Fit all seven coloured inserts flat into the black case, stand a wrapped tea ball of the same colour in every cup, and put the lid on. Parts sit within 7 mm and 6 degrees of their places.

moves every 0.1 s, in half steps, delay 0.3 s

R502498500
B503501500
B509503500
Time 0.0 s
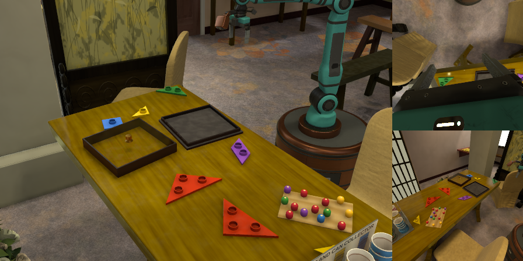C531 R555690800500600500562500421110

B518507500
B528510500
B537513500
B545516500
B551518500
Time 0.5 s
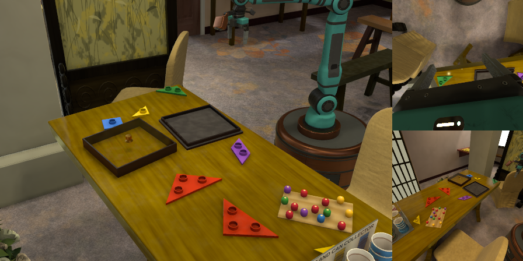C531 R552690795500600500562500421110

B556520500
R504496501 B560522500
B564523499
B566523499
B566523500
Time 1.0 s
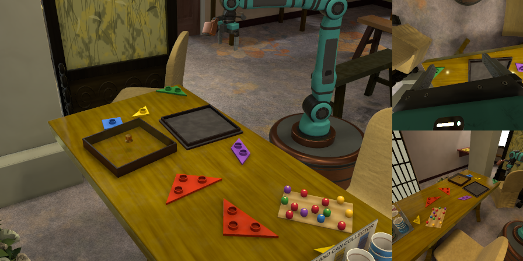C531 R537690772500600500562500421110

B564523500
B561522500
B557521500
B552519500
B546517500
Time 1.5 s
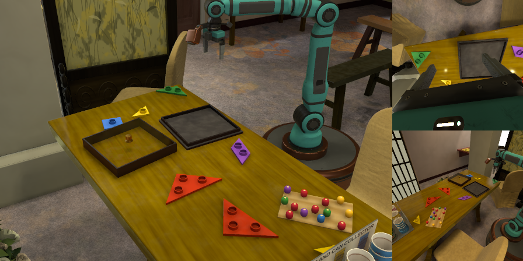C531 R517690741500600500562500421110

B538514500
B530511500
B521507500
B512504500
hold
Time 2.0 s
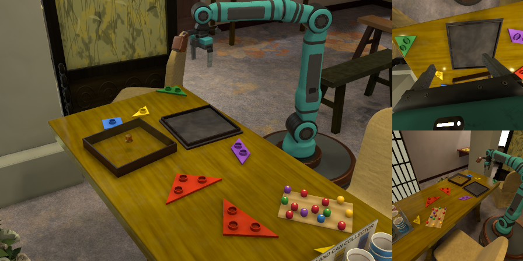C531 R503690718500600500562500421110

hold
hold
hold
R501498496
R502498489500502500460
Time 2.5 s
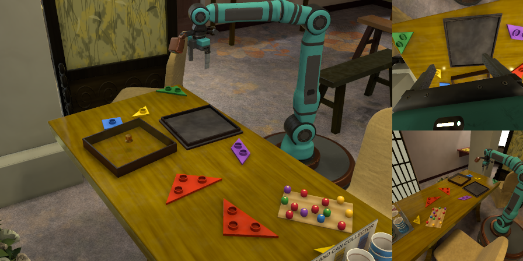C531 R501689715500600500562500421110

R501496473500504500460
R497498454500504500460
R494498428500506500463
R493498412500506500500
R493498400500506500500
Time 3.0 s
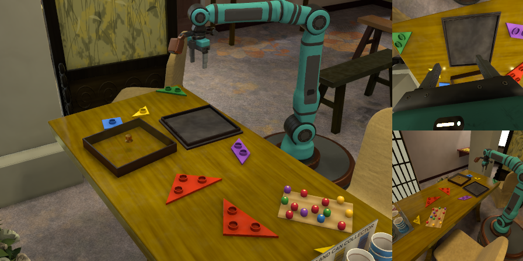C531 R501689712500600500560500420072

R492500396500506500500
R490506394498508500500
R490512394498508500500
R490524394498506500500
R492532394500506502500
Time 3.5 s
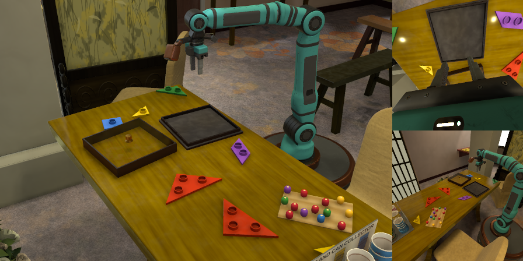C531 R498690691501600501556500417046

R492544394500506502500
R492550394500508500500
R490558394498508500500
R490562394498508500500
R490568394498506500500
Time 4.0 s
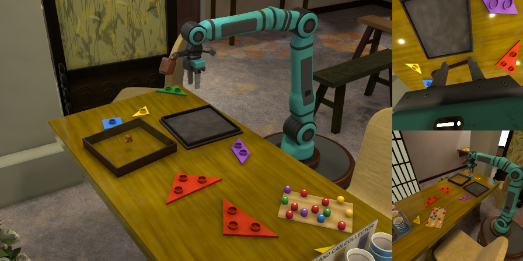C531 R495697666500600501552501415046

R490570396498506500500
R490574396498506500500
R490574396498506500500
R490576394500508500500
R490574394500508500500
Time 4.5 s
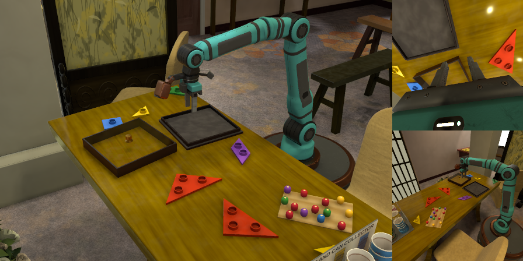C531 R492713642500600501547500412046

R490574394500508500500
R490572396498506500500
R490568396498506500500
R490562396498506500500
R490556396498508500500
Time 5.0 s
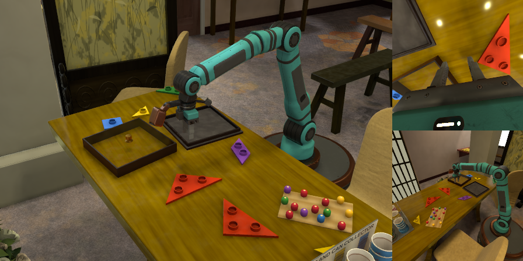C531 R490730617500600501542501409046

R491550400498508500500
R492542416
R493534434500506500500
R496524458
R499516476
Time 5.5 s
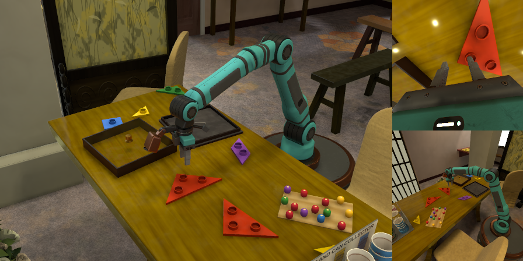C531 R487745593500600500537500407046

hold
hold
hold
hold
hold
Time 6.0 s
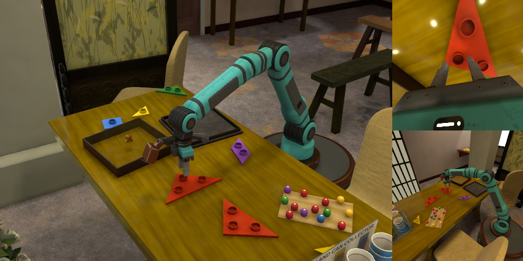C531 R486749585500600501534500406046

R501496504
R501494504
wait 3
R498508500
R496518499
R495528497
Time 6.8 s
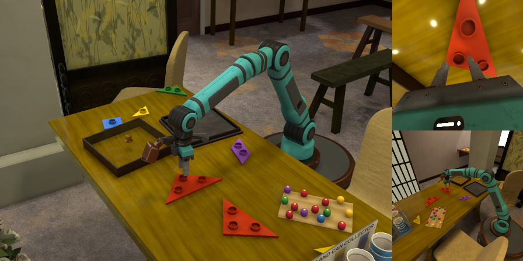C531 R486749586500600500534500406046

R498530498
R500526500
R500522502
R500514502498502502500
R500508502
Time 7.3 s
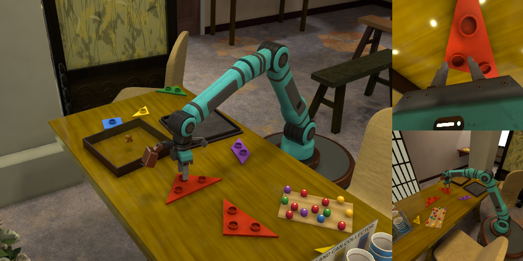C531 R485755585500600501534500406046

R500502502
hold
R500500502
R502498502500500500483
hold
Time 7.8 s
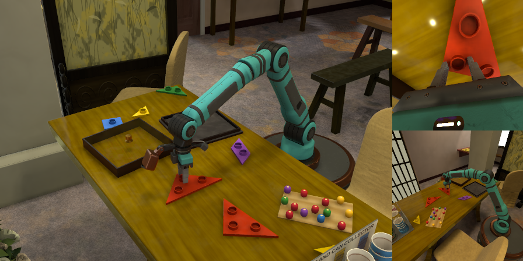C531 R485758585499600500534500406046

hold
hold
R500492502500498500500
R500484502500498500492
R502470512500492500500
R508456529500484500500
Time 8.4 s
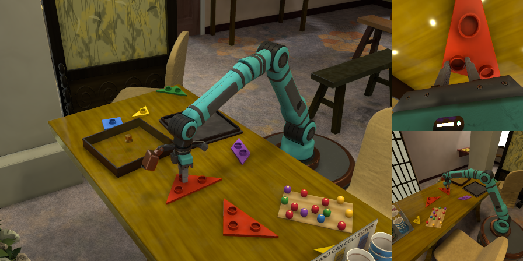C531 R485758585499600500534500406035

R513446557498474498500
R521444586498466498500
R527452607498460500500
R529468621500458500500
R530482625500458500500
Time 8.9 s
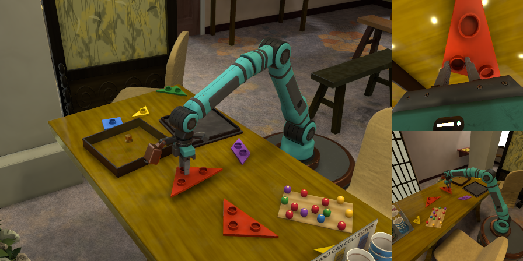C531 R487751591500600500545500411035

R531490626502458500500
R533494626500458500500
R533496626500458500500
R531496626500458498500
R531496626502458498500
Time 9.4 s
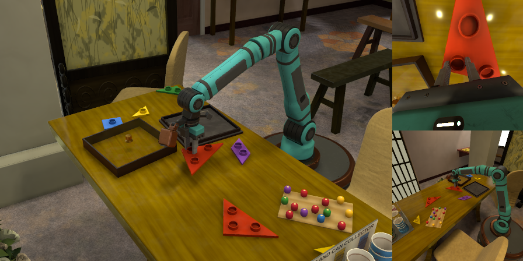C531 R494745619499600500572500431035

R530496625500458500500
R532496624500458500500
R533494626500458500500
R533496626502458500500
R531496626502458500500
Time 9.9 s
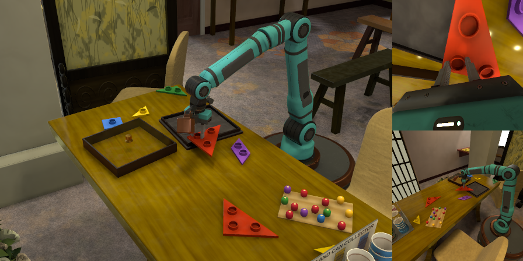C531 R501746647499600499591500459035

R530496625502458500500
R530496625502458500500
R532496622502458500500
R530496610502458500500
R524496591502462500500
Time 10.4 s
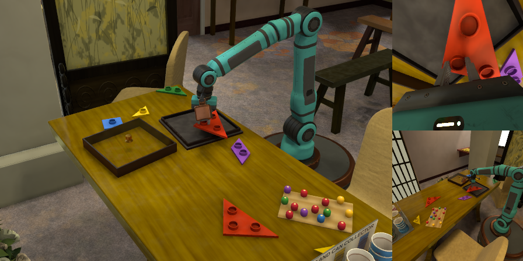C531 R508745676499600499600501493035

R516500562502470498500
R508502533502482498500
R503506514
R501508504
R502508502
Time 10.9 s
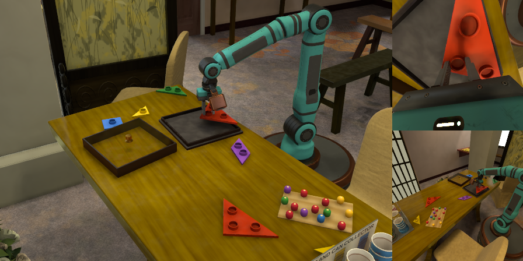C531 R513746697499600499598501522035

R502506500
R502504500
hold
hold
hold
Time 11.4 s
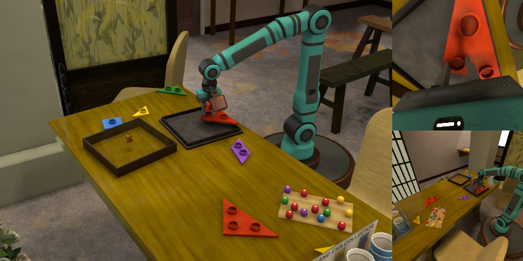C531 R513748698500600500597500524035

hold
hold
R502496500
R504496497
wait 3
R502502500
R502506500498498500500
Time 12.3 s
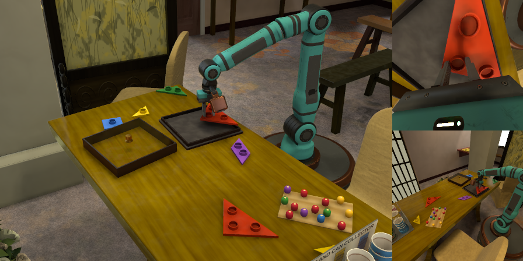C531 R513748698500600500597500524035

R502512500
R502514502
R502516502
R500516500
R502512502
R502508502
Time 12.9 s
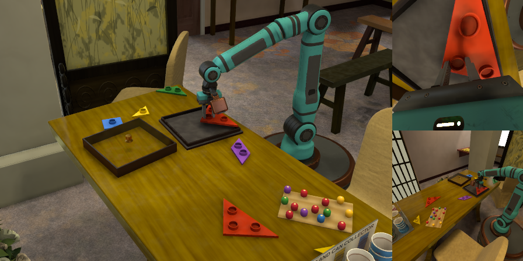C531 R513751698500600499597501525035

R505504503
R505502503
hold
R502500502
R502500502
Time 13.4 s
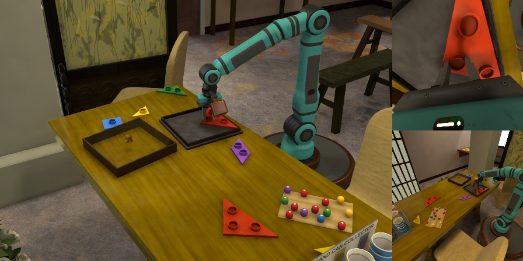C531 R513754698500600499597501525035

R502502502500500500511
R502500500500500500500
hold
R502498500
R502496502
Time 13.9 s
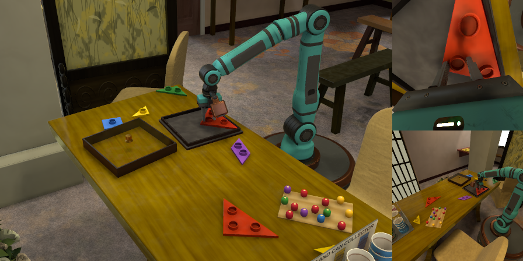C531 R514755698500600499597501524046

R502488502
R502478500
R502464498
R503452493500502500500
R504446477500510500500
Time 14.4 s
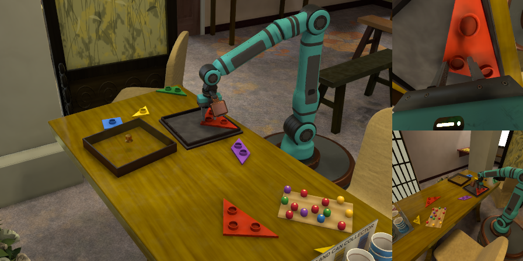C531 R514754698500600499597501524046

R508446456500516500500
R510456425500522500500
R512468402500526500500
R514482385500528500500
R515492379500528500500
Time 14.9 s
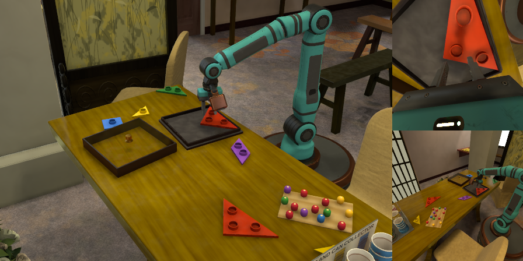C531 R514744693500600499598500518046

R517496377498528500500
R515498377498528500500
R515500377498528498500
R515498377498528498500
R515500377498528500500
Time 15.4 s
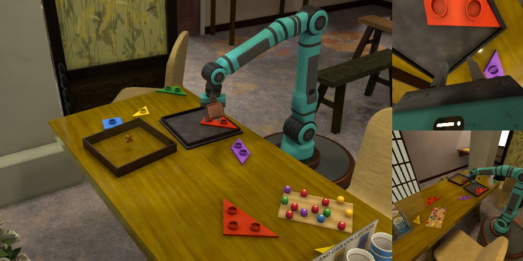C531 R517741667499600500600501496046

R515498377498528500500
R515498377498528500500
R515498377500528498500
R515498377500528500500
R515498377498528500500
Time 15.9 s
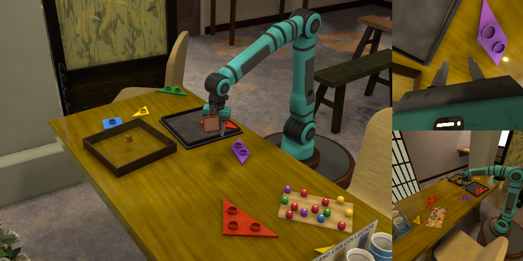C531 R520741638500600500596500473046

R515498379498528500500
R515498379498528500500
R515498379500526500500
R515498379500526500500
R513498379498528500500
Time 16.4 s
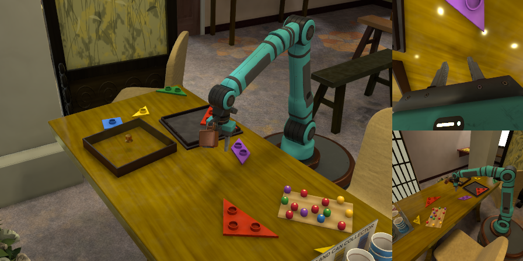C531 R523741610500600500588500452046

R513498379498528500500
R513498379498528500500
R515498379500528498500
R513502379500528498500
R513510379498528500500
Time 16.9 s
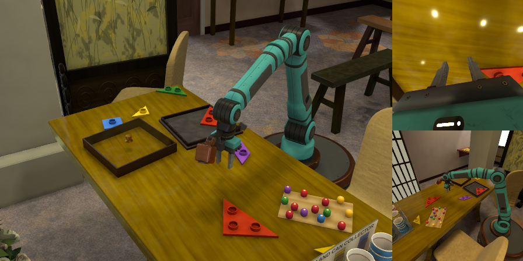C531 R526741582499600500575501434046

R514522381498528500500
R514530383498526500500
R512538396500526500500
R512540412500524500500
R507534442498520500500
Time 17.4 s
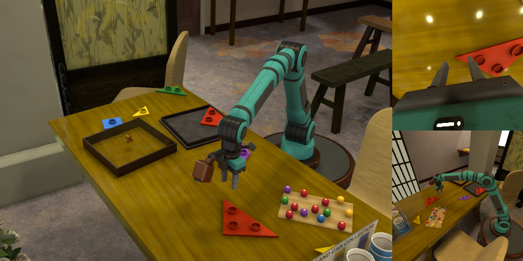C531 R529744553500600500558500419046

R504524467498512500500
R500512488498506500500
R502502498
hold
hold
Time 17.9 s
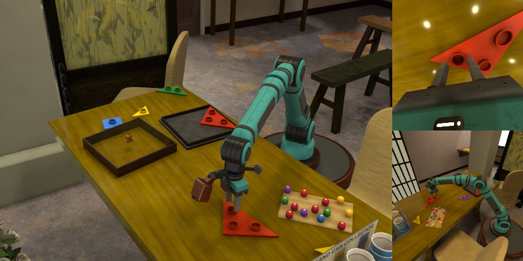C531 R531752537500600500545500411046

hold
hold
hold
R499496504
R497496505
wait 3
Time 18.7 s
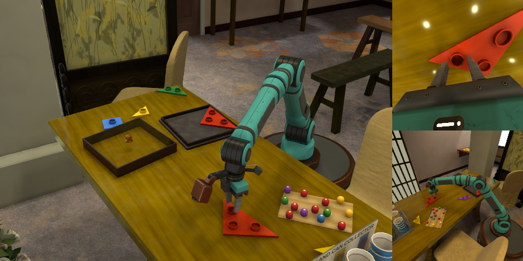C531 R531752537500600500545500411046

R501506504500502500500
R501514504
R501522504
R500522502
R500516502
R500508502
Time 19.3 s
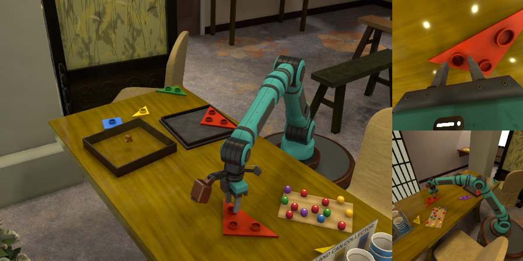C531 R530754537500600500544500410046

R500502502
hold
R500498502500500500483
hold
hold
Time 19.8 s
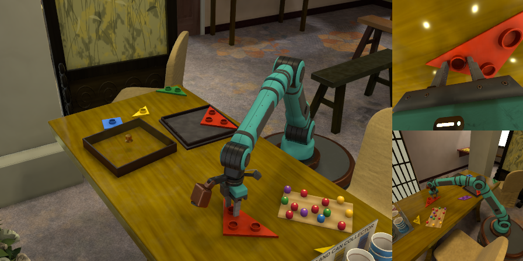C531 R530758537500600500544500410046

hold
R500496502500500500491
R501488504
R499476506500504500500
R500460522500512500500
R498448541500522498500
R498440574498532498500
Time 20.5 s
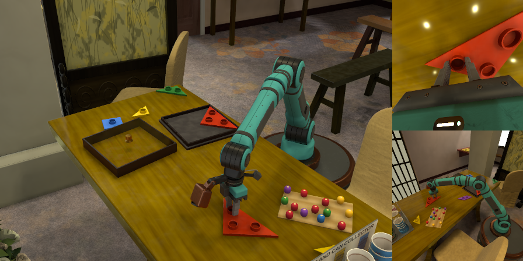C531 R530757538500600501544501410035

R497440600498540498500
R499454620498542500500
R498470627500544500500
R496486629500544500500
R496492629502544500500
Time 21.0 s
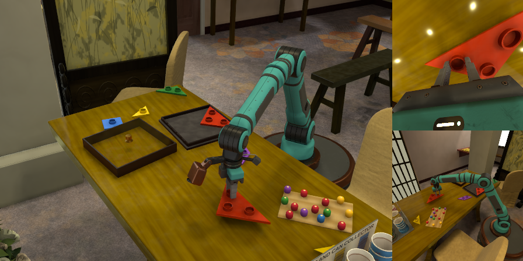C531 R530746552501600500523500403035

R496494629500542500500
R496496629500542500500
R497496631500544500500
R497496631502544500500
R497494631500544500500
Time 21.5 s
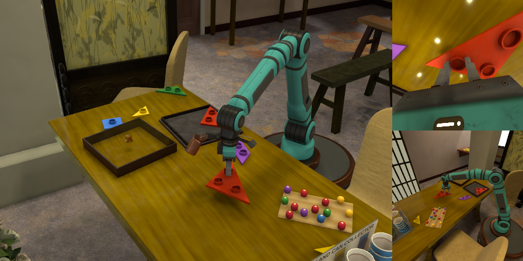C531 R529744581500600500488500401035

R496496629500542500500
R497496631500542500500
R496496629502544500500
R494494629502544502500
R496494629500544502500
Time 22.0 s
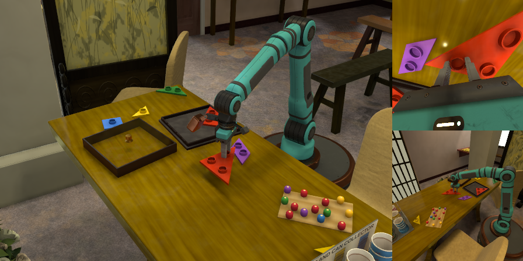C531 R528744610501600499454500411035

R496496629500542502500
R497496631500544500500
R496496629502544500500
R496496629500544500500
R496496627500542502500
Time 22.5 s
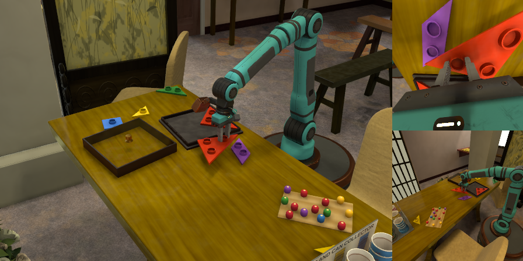C531 R528744640500600499426500432035

R495496623500542502500
R495496603502540502500
R497498580502536500500
R499502547502524500500
R499504525
